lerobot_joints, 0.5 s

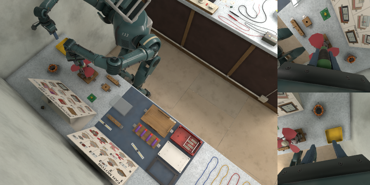R joints 131 53 -119 90 -66 95 22, 471 -323 295, 1 0 -100, 18 -98 0, 56. L joints 112 6 -98 79 113 -89 128, 452 -38 250, 0 0 -100, 84 -55 0, 29. Torso joints 366. Base. Camera 599 780 1422, -25 -31 -92, -77 64 0
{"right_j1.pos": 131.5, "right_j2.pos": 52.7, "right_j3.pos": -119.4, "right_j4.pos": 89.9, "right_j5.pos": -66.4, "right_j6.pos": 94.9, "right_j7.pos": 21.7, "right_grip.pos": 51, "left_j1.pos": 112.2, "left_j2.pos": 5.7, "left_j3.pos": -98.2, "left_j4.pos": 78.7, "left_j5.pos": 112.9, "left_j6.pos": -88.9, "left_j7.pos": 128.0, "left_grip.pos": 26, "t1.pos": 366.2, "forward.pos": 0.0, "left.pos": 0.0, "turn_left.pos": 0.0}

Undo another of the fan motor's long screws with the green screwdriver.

{"right_j1.pos": 131.5, "right_j2.pos": 52.7, "right_j3.pos": -119.4, "right_j4.pos": 89.9, "right_j5.pos": -66.4, "right_j6.pos": 94.9, "right_j7.pos": 21.7, "right_grip.pos": 51, "left_j1.pos": 110.4, "left_j2.pos": 5.7, "left_j3.pos": -95.5, "left_j4.pos": 78.2, "left_j5.pos": 110.5, "left_j6.pos": -91.1, "left_j7.pos": 108.4, "left_grip.pos": 1, "t1.pos": 366.1, "forward.pos": 0.0, "left.pos": 0.1, "turn_left.pos": 0.0}
